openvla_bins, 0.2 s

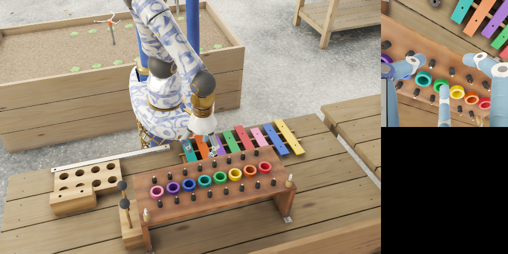R 38 66 1119, 1 74 67, 97 -16 16, 64, tips 0 -40 146, 35 20 146, -34 20 147. Base. Camera 1040, -3 -74 -67

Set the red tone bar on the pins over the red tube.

155 110 150 128 128 128 114 128 128 128 128 128 128 128 128 128 128 128 128
